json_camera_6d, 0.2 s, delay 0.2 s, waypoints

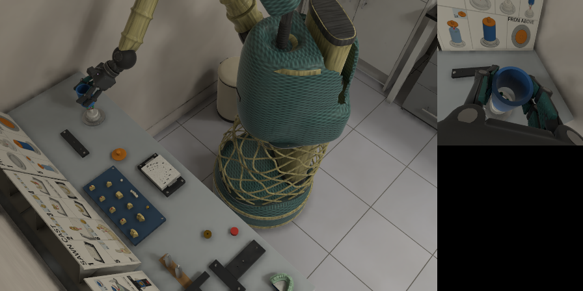R -517 -192 1598, -76 55 34, -33 -78 53, 54. Base. Camera 1361, 3 -57 -82
{"arm": {"position": [-0.517, -0.192, 1.598], "rotation": [-0.557, -0.290, -0.778, -0.331, -0.782, 0.528], "gripper": 0.054}, "base": [0.000, 0.000, 0.000]}

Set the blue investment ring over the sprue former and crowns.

{"arm": {"position": [-0.514, -0.188, 1.599], "rotation": [-0.559, -0.291, -0.777, -0.331, -0.781, 0.530], "gripper": 0.048}, "base": [0.000, 0.000, -0.001]}
